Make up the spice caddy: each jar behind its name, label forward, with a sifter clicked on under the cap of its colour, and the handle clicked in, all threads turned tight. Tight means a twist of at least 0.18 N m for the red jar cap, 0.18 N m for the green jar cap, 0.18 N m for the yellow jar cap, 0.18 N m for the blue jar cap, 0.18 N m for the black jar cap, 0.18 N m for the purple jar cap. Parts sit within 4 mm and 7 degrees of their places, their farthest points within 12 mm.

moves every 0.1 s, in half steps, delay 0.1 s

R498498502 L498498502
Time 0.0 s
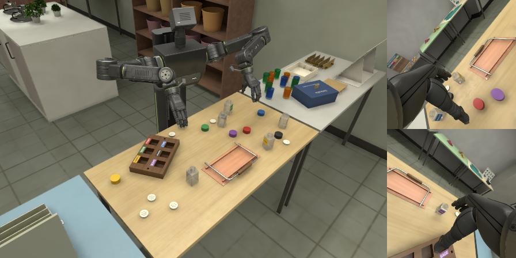C538 R483683500500600500549500413080t513490603i518589604m503590605r489590602l476588586e397642538 L571687558500600500451500587081t513510603i518411604m503410605r489410602l476412586e597636645

R498494502 L498494502
R498484502e502484500 L498484502e500486498
R500468502e502468500 L500468502e500468498
R500450502e504452497 L500450502e500454498
R500436502e504444499 L500436502e500444500
R498436502e502442500 L498436502e500444498
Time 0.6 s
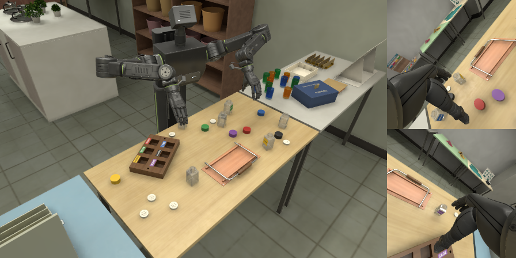C538 R483678499500600500549500413080t513490603i518589604m503590605r489590602l476588586e397636538 L571682558500600500451500587081t513510603i518411604m503410605r489410602l476412586e597630645

R498436502e502442500 L498436502e500442498
R498440502e502444500 L498440502e500442498
R500442502e502444498 L500442502e500444498
R500444502e502444498 L500444502e500444498
R500444502e502444498 L500444502e500444498
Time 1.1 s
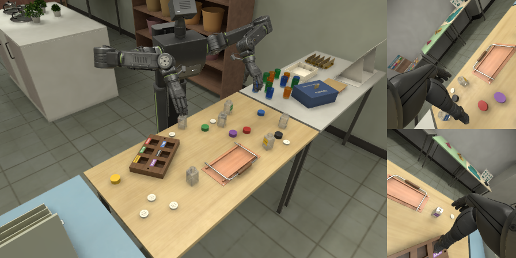C538 R483666499500600500549500413080t513490603i518589604m503590605r489590602l476588586e397625538 L571669558500600500451500587081t513510603i518411604m503410605r489410602l476412586e597619645

R498444502e502444500 L498444502e500444498
R498444502e502446500 L498444502e500446498
R498450502e502448498 L498450502e502448498
R498462502e502454498 L498464502e501456496
hold
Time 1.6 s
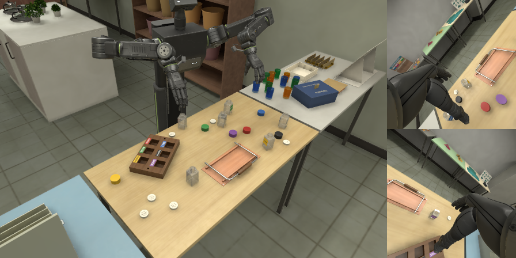C538 R483654499500600500549500413080t513490603i518589604m503590605r489590602l476588586e397614538 L571658558500600500451500587081t513510603i518411604m503410605r489410602l476412586e597608645

hold
hold
hold
L503490504500502500500t500499500i500501500m500502500r500502500l500501501
L507488505500504500500t500493501i500507501m500507500r500507500l500505503
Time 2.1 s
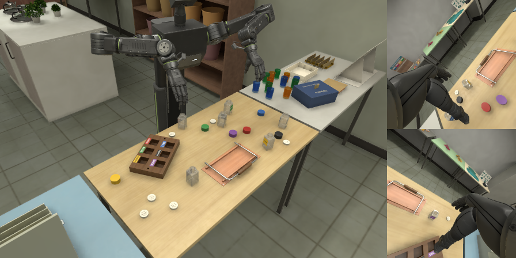C538 R483653499500600500549500413080t513490603i518589604m503590605r489590602l476588586e397612538 L571657558500600500451500587081t513510603i518411604m503411605r489410602l476412586e597606645

L519498507500510500500t500488501i500512501m500512500r500512500l500509504
R501498504 L536518510500518500500t500492501i500512501m500512500r500512500l501509504
L557546514500530500500t500495500i500505500m500505500r500505500l501507503
L576568517500538500500t500497500i500500499r500504500
L591586521498546500500t500488500i500504500m500502500
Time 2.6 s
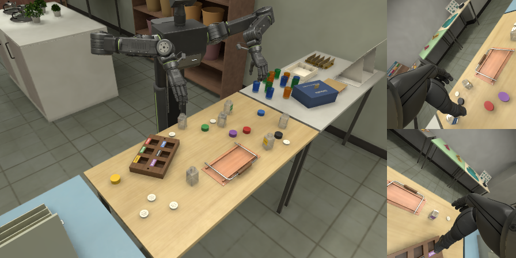C538 R483653500500600500549500413080t513490603i518589604m503590605r489590602l476588586e397612538 L581664560499600501467499595062t513498605i518424605m503423605r490424602l477424591e600614652

L599596523498550500500t500498500i500502500
L604600525498554498500t500490500i500507500m500504500
L604602525498556498500t500503500i500499500m500501500
L606602524498556498500
L606604524500556498500i500497500
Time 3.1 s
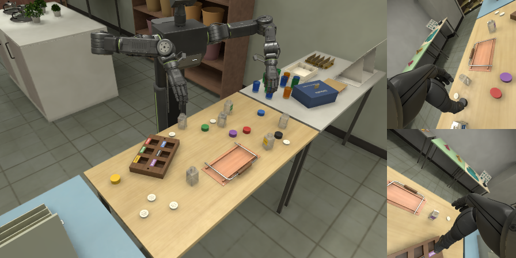C538 R483653500500600500549500413080t513490603i518589604m503590605r489590602l476588586e397612538 L599682564499600501501499600055t513494605i518426605m503426605r490425602l477424591e603628661

L607604522498556498500
L607602522497556496500
L605602522498554498500
L599598521498554498500
L587588520498548498500
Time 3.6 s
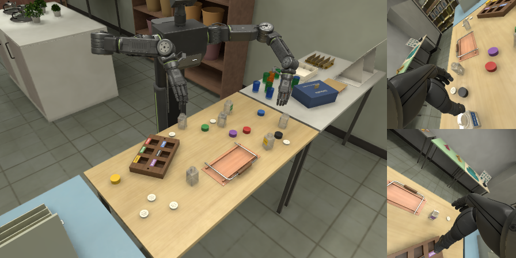C538 R483653500500600500549500413080t513490603i518589604m503590605r489590602l476588586e397612538 L621703568499600501538499593057t513496605i518426605m503426605r490425602l477424591e604637653

L572576516498540498500
L549560512498528498500
L528544507
L511524504
hold
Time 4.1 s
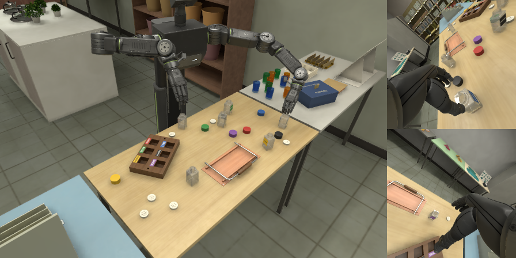C538 R483653500500600500549500413080t513490603i518589604m503590605r489590602l476588586e397612538 L631715570499600500555501584057t513496605i518426605m503426605r490425602l477424591e603646642

L500502502500502498500
hold
hold
hold
hold
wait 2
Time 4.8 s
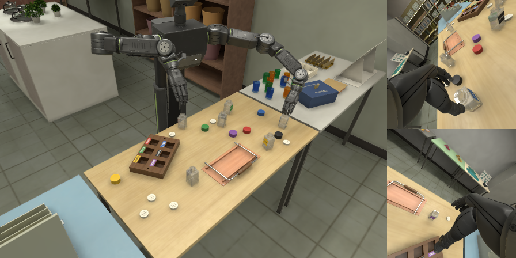C538 R483653500500600500549500413080t513490603i518589604m503590605r489590602l476588586e397612538 L631716571500600500555500583057t513496605i518426605m503426605r490425602l477424591e603646642

L496496503
hold
L496496503
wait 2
L498506500
L498516500
L498534500
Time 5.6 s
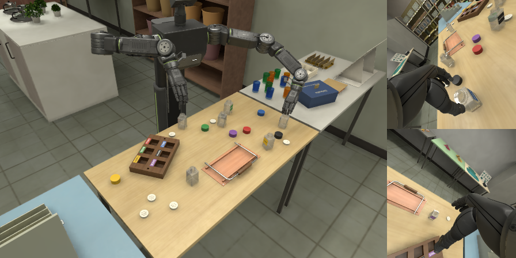C538 R483653500500600500549500413080t513490603i518589604m503590605r489590602l476588586e397612538 L631717571500600500555500583057t513496605i518426605m503426605r490425602l477424591e603647642

L498548500
L498560500
L498562500t500498500i500503500m500503500r500503500l500503500
L498552502t500493500i500509500m500508500r500508500l500508500
L496538503t500489500i500512500m500512500r500512500l500511500
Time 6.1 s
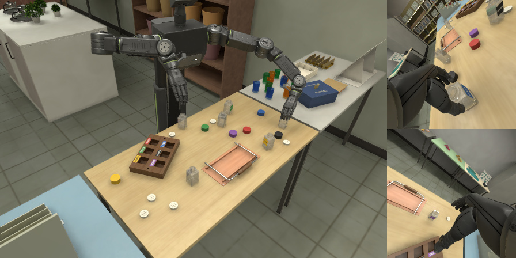C538 R483653500500600500549500413080t513490603i518589604m503590605r489590602l476588586e397612538 L631728570499600500555500583048t513492605i518431605m504431605r490431602l477431592e601653638

L496522503t500489500i500507500m500507500r500507500l499504500
Lt500497500i500505500m500505500r500505500l500504500
Lt500493499m500501500r500501500l500504500
Lt502476494i500513497m500506498r500503499
Lt504460486i499520495m500510497r500505499
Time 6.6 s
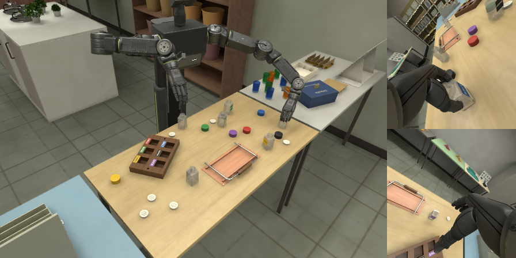C538 R483653500500600500549500413080t513490603i518589604m503590605r489590602l476588586e397612538 L631730570500600500555500583039t512487604i518436605m503436605r489436602l477437592e600655637

Lt505458483i499522493m500511496r500506499
Lt505457482i499525493m500514497l500502500
Lt504459483i500524493l500503500
Lt503463486i500522494m501512497
Lt502470491i500519496m501510498r501504499
Lt500477494i500514497m501508498r501503500
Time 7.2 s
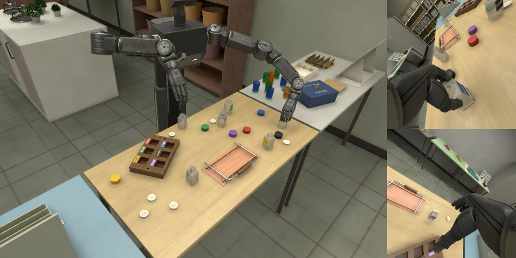C538 R483653500500600500549500413080t513490603i518589604m503590605r489590602l476588586e397612538 L631730570500600500555500583040t513488604i517436606m503436606r489436602l477441592e600655637

Lt500483496i500511498m500506498r501502500
Lt500491499i500506500m500503500r500501500
Lt500499500i499500500m500500501r499500500
Lt500499500i500499500m500499500r500499500l500499500
Lt501500500i500498500m500498500r500498500l500498500
Lt500501500i500498500m500498500r500497500l500497500
Lt500502500i500497500m500497500r500497500l500496500
Lt499508500i500492500m500492500r500492500l500487500
Lt499509500i501491500m500491500r500491500l500486500
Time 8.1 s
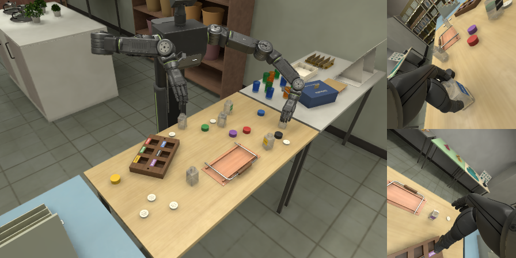C538 R483653500500600500549500413080t513490603i518589604m503590605r489590602l476588586e397612538 L631731570500600500555500583045t514490604i517432605m503432606r489433602l477437592e600655637

Lt499506500i501495500m500495500r500494500
Lt500501500
hold
Lt500499500
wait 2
L498492502
L498480502
L498458502
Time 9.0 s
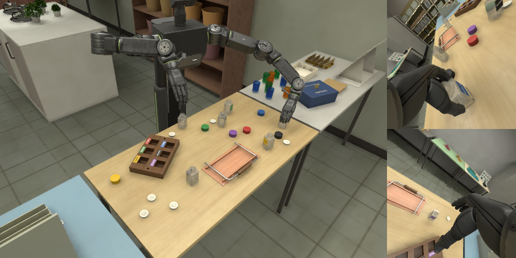C538 R483653500500600500549500413080t513490603i518589604m503590605r489590602l476588586e397612538 L631730571500600500555500583058t513496604i518425606m503426606r489425602l477424591e601655637

L498436502
L498426500
L498434502500498500500
L498452500
hold
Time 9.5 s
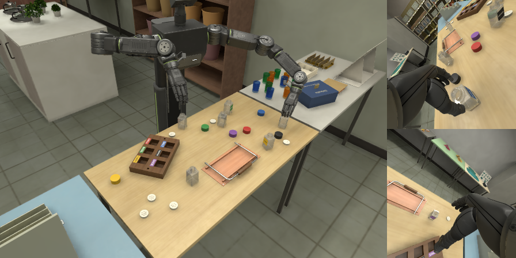C538 R483653500500600500549500413080t513490603i518589604m503590605r489590602l476588586e397612538 L631717570500600500555500584058t513496604i518425606m503426606r489425602l477424591e603648642

hold
hold
hold
hold
L496498503
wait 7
L498504500500498500500
L498512500500496500500
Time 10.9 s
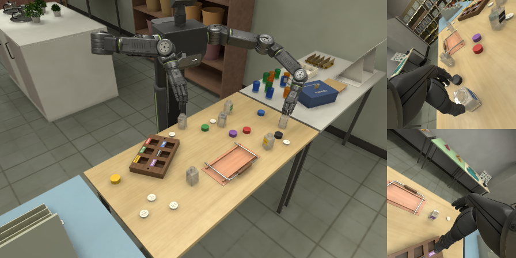C538 R483653500500600500549500413080t513490603i518589604m503590605r489590602l476588586e397612538 L631717570500600500555500584058t513496604i518425606m503426606r489425602l477424591e603648643

L498530500500494500500
L498544500
L498556500
L498560500t500497500i500502500m500503500r500503500l500504500
L498552502t500492500i500507500m500508500r500508500l500509500
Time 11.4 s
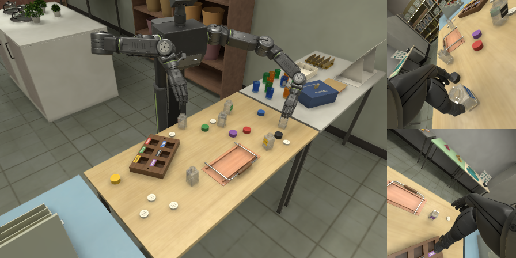C538 R483653500500600500549500413080t513490603i518589604m503590605r489590602l476588586e397612538 L631724570499600500552500585058t513496604i518425606m503426606r489425602l477424591e602653640

L498538502t500488500i500511500m500512500r500512500l500511500
L496520503t500490500i500511500m500505500r500507500l500505500
Lt500497500i500505500m500506500r500505500l500504500
Lt500494499i500503499m500503499r500501500l500504500
L498504502t502476495i500511498m501507498r500503499
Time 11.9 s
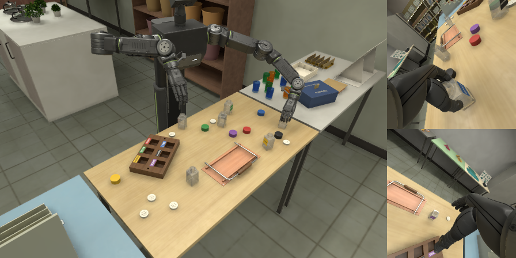C538 R483653500500600500549500413080t513490603i518589604m503590605r489590602l476588586e397612538 L631730570500600500552500585041t513488605i518435606m503435606r489436602l477436592e601656638

Lt504461486i499519495m501511496r501505499
Lt505458483i499522494m501512496r501506499
Lt504458482i499524493m500515496l500501500
Lt504459483l500502500
Lt503462485i500522494m500514496
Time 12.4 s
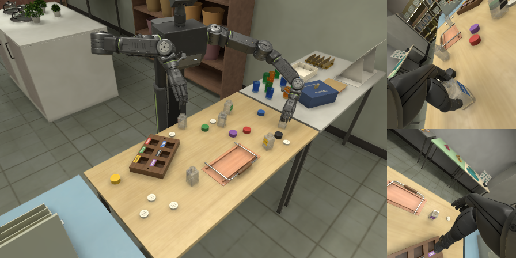C538 R483653500500600500549500413080t513490603i518589604m503590605r489590602l476588586e397612538 L631730570500600500552500585037t513485604i517436605m503436605r490436602l477439592e601656638

Lt502468489i500519496m501511497r500505499
Lt501474493i500515497m501509498r500504500
Lt500480495i500512498m500508498r500503500
L496496501t500485497i500509499m500506499r500502500
L496484501t499487498i500508499
L481466495t500484497i500509499
L456448489498498498500t501476495i500512498m500508498r500503499
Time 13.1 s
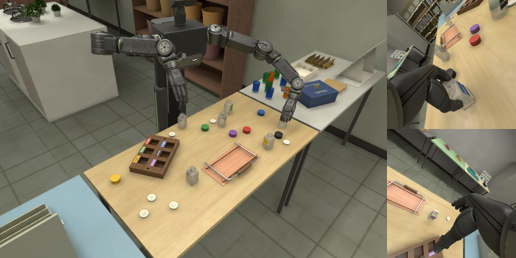C538 R483653499500600500549500413080t513490603i518589604m503590605r489590602l476588586e397612538 L631729570500600500552500585039t513487604i518436605m503436605r489436602l477440592e601655639

L421444479498496498500t502470492i499515497m500509498r500504499
L387454469496494499500t502467490i499517496m500510497e512458545
L361468461496494499500e507464529
L348480457494494501500t501469490e504470513
L342486454494494501500t501470491i500516496e503472491
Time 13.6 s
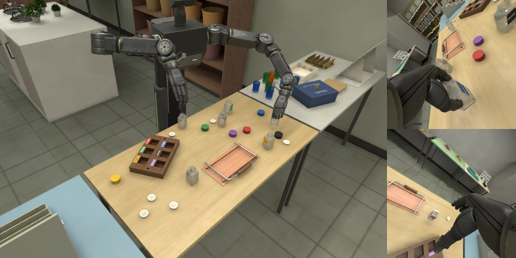C538 R483653500500600500549500413080t513490603i518589604m503590605r489590602l476588586e397612538 L610721563502600498549501587038t513486604i517436605m503436605r489436602l477440592e603646647

L342490454494494501500t501473493i500515497m501509498
L342490454494494501500t500475494i500514497r501503500
L342490456494494501500t500478495i500512498m501508498
L342490456494494501500t499480495i500511498m500507498e490474429
Re502502498 L340490457496494499500t499482496i500509498e485490423
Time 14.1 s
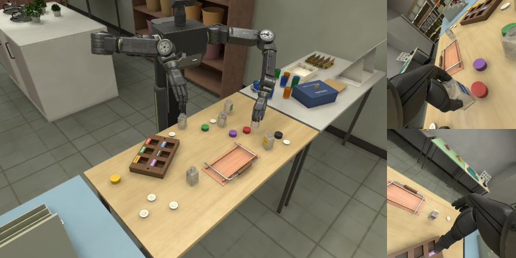C538 R483653500500600500549500413080t513490603i518589604m503590605r489590602l476588586e397612538 L579720554502600495545503589038t513487605i518436605m503436606r490436602l477440592e603640639

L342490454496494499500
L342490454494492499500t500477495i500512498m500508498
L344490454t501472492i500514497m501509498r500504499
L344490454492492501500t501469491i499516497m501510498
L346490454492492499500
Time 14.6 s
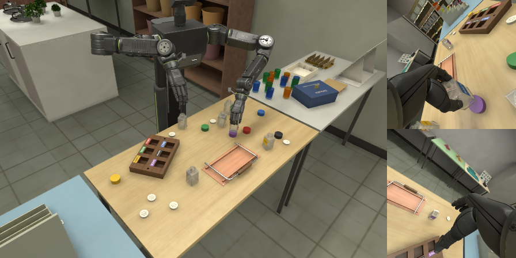C538 R483653500500600500549500413080t513490603i518589604m503590605r489590602l476588586e397612538 L548718544504600493542505591038t513486604i518436605m504436606r489436602l477440592e598647623

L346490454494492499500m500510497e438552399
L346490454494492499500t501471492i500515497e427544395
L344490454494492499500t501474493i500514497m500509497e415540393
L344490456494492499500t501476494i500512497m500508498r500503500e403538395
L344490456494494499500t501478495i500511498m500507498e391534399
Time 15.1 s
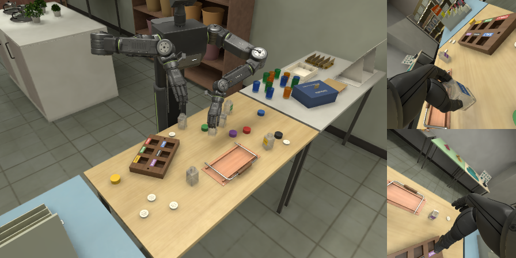C538 R483653499500600500549500413080t513490603i518589604m503590605r489590602l476588586e397612538 L517717534505599490537508593038t513487604i518436605m503436605r489437602l477440592e583656602

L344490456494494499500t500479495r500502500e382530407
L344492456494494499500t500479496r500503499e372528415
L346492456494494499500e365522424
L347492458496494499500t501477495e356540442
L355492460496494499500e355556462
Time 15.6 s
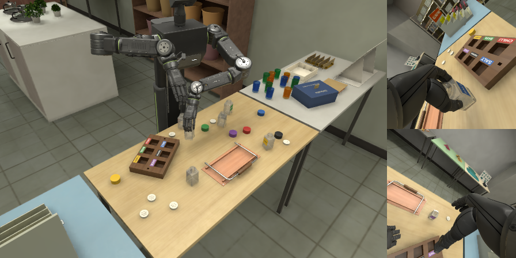C538 R483653499500600500549500413080t513490603i518589604m503590605r489590602l476588586e397612538 L486716524507599487533510594038t513487605i518436605m503436605r489437602l477440592e558662585

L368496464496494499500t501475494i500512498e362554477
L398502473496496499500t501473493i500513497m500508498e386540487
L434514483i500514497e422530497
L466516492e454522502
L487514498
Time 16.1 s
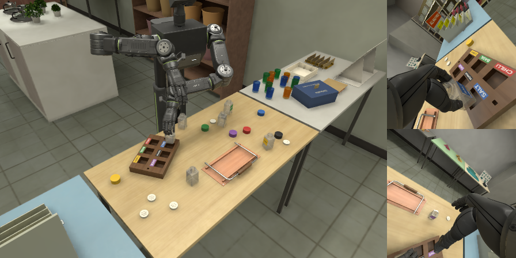C538 R483653499500600500549500413080t513490603i518589604m503590605r489590602l476588586e398612538 L466717518508599485531512595038t513487605i518436605m503436605r489437602l477440592e537670582

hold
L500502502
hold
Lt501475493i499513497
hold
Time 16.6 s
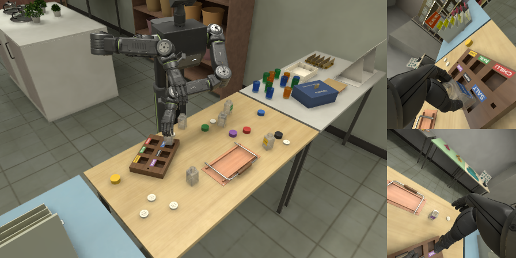C538 R483653499500600500549500413080t513490603i518589604m503590605r489590602l476588586e398612538 L466718518508599485531512594038t513487604i518436605m503436605r489437602l477440592e536671583

hold
hold
hold
L503498504t501474493m501508498
L505498503
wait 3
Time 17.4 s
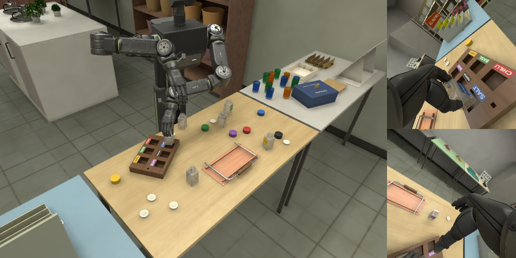C538 R483653499500600500549500413080t513490603i518589604m503590605r489590602l476588586e398612538 L466718518508599485531512594038t513487604i517436605m503436605r489437602l477440592e537671583

L500506502497498496500
L498514502497498494500e485516505
L498520502497500494500e483524509
L499518504e486526511
L499514506500500498500e490520510
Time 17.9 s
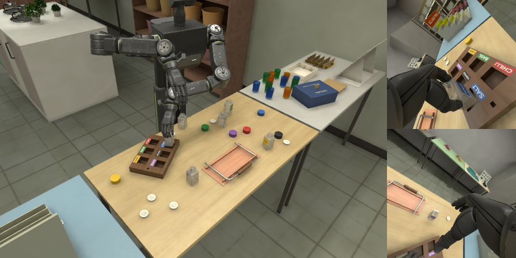C538 R483653499500600500549500413080t513490603i518589604m503590605r489590602l476588586e398612538 L466721517511598484531512594038t513487604i517436605m503436605r489437602l477440592e535674584

L497508509
L497504509
L499502506504500501500
L502504500509500505500
L505506495516500509500
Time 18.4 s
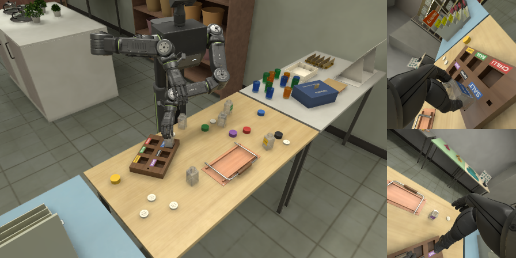C538 R483653499500600500549500413080t513490603i518589604m503590605r489590602l476588586e398612538 L465722518510599487530510595038t512486604i517436605m503436605r489436602l477440592e534676585

L508510490520500513500
L512512488525500514500e497486492
L508508490518500511500e496484490
hold
hold
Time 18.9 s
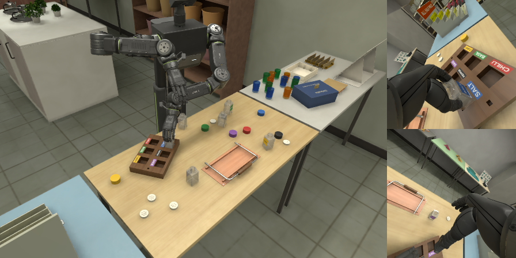C538 R483653499500600500549500413080t513490603i518589604m503590605r489590602l476588586e398612538 L467724516503600498530501595038t512486604i517436605m503436605r489436602l477440592e534674584

L502498502
hold
hold
L502506502
L502514502t502480496i500510498m500507498r500502500
L500520502t500493500i500504500m500502500r500501500
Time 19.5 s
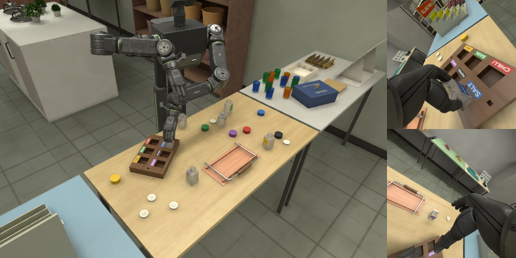C538 R483653499500600500549500413080t513490603i518589604m503590605r489590602l476588586e398612538 L467725516502600499530501595038t513486604i517436605m503436605r489436602l477440592e534674584

L500520502t500501500i500499500m500499500r500499500l500499500
L500514502i500499500m500498500r500498500l500498500
Lt500501500i500498500m500498500r500497500l500497500
L501500504500500500500t500502500i500498500m500498500r500497500l500497500
Lt500506500i500494500m500495500r500495500l500493500
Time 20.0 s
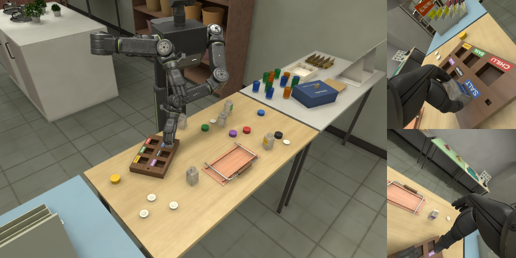C538 R483653499500600500549500413080t513490603i518589604m503590605r489590602l476588586e398612538 L467728516503600499530500595044t513489604i517433605m503434606r489433602l477438592e533675584

Lt500506500i500493500m500493500r500494500l501489500
Lt500504500i500496500m500495500
Ll501496500
Ll500499500
Ll500499500
hold
L502492502t500499500l500499500
L502482502
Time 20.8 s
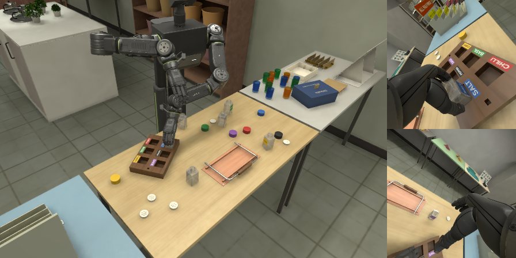C538 R483653499500600500549500413080t513490603i518589604m503590605r489590602l476588586e398612538 L467728516503600499530500595055t512495604i517427605m503427606r489427602l477426592e533675584

L505460503
L509434507
L531416515498500500500
L561410526494498501500e586458495
L594420539490498504500e621452508
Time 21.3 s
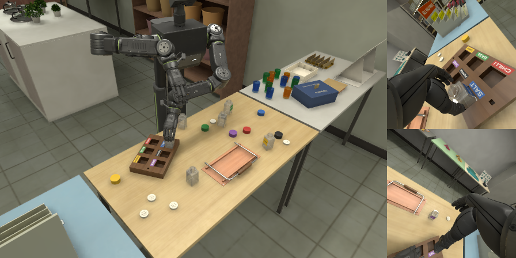C538 R483653499500600500549500413080t513490603i518589604m503590605r489590602l476588586e398612538 L469718517502600498530501595054t512494604i517428605m503427606r489427602l477425592e540671583

L620436548489498504500e641460526
L635452556489498506500e647476550
L642462559489498504500e644486569
L644468560489498504500e638490584
L643470563489496504500
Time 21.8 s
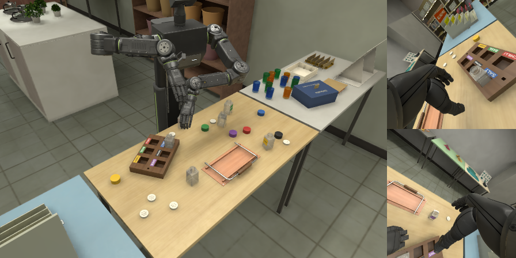C538 R483653499500600500549500413080t513490603i518589604m503590605r489590602l476588586e397612538 L493706525499599489528510595054t512494604i517428605m503427606r489427602l477425592e568666593

L643472565489496504500
L642472569487496504500
L641474573487498504500
L639474577487498504500
L636474582487498504500
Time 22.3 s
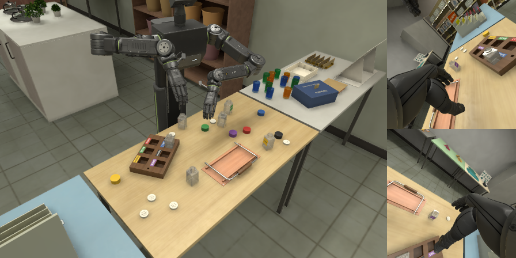C538 R483653499500600500549500413080t513490603i518589604m503590605r489590602l476588586e397613538 L521701538497598480526520595054t512494604i517428605m503427606r489427602l477425592e591664618

L632474585487496504500
L631472589487496504500
L629474591489496504500
L628474594489498504500
L624474596487498504500
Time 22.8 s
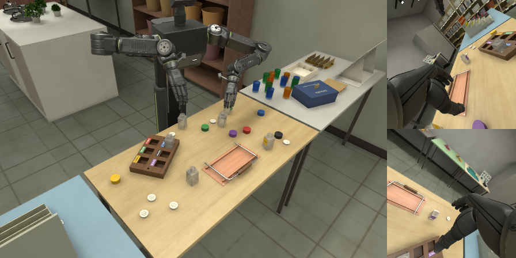C538 R483653500500600500549500413080t513490603i518589604m503590605r489590602l476588586e397613538 L547695555494595471523530593054t512494604i517428605m503427606r489427602l477425592e602655652

L622472597487498504500
L621472599487496504500
L614474596487496504500
L604476588489496504500
L597478581488496502500
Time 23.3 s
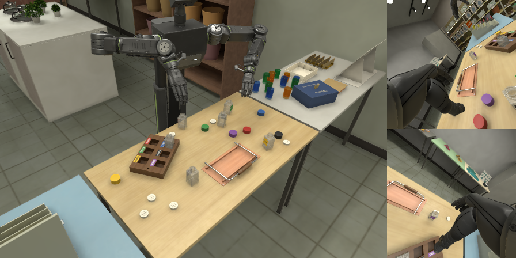C538 R483653500500600500549500413080t513490603i518589604m503590605r489590602l476588586e397613538 L571690574492592462521539590054t512494604i517428605m503427606r489427602l477425592e597640683

Re502500498 L597478579488496502500e451474590
L599476582488496502500e446496588
L596474583487496504500
L585474583487498504500
L571478569487500504500
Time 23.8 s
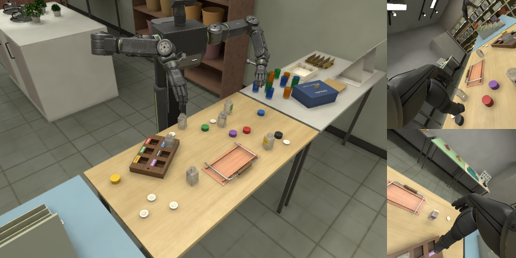C538 R483653500500600500549500413080t513490603i518589604m503590605r489590602l476588586e398613538 L591686590491589456517545587054t512494604i517428605m503427606r489427602l477425592e586638701

L552484552490500502500
L532490533494500501500
L517494517
hold
hold
